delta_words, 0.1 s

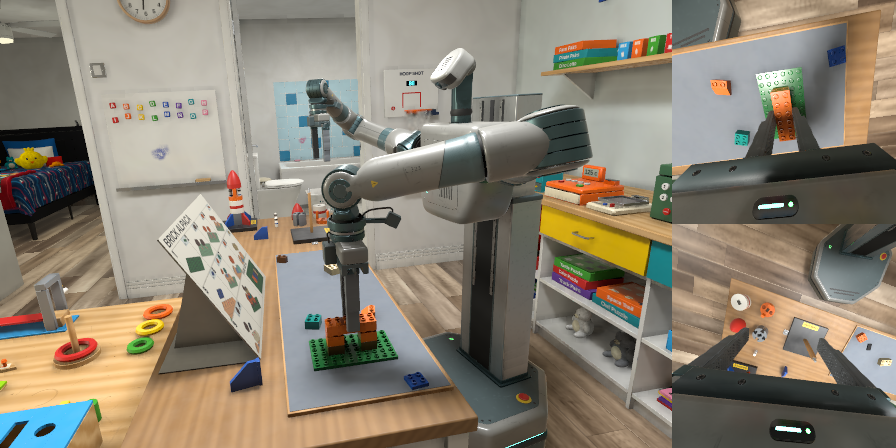R -67 173 1624, 0 100 0, 34 0 -94, 128. L 9 386 696, 0 100 0, 16 0 -99, 30. Base. Camera 1224, -1 27 96, 100 5 0

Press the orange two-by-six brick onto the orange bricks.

R right 0 L left 1 down 6 near 1 tipaway 0 close 10 B500500500
